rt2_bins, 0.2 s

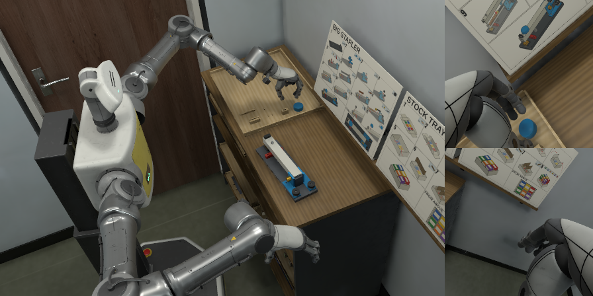R 532 -421 254, 0 0 -100, 100 -1 0, 104, tips 9 -10 133, 25 112 135, 7 113 135, -11 113 131. L 669 370 115, 1 0 -100, -99 -14 0, 39, tips 14 -23 134, 25 -78 136, 7 -78 136, -11 -44 71. Base. Camera 442 -1109 1428, -3 69 -72, 99 -9 -13

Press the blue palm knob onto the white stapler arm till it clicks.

0 128 128 128 128 128 128 0 128 128 128 128 128 128 128 128 128 128 128 128 136 139 120 127 129 157 159 128 128 128 128 128 128 128 128 128 128 128 128 128 128 128
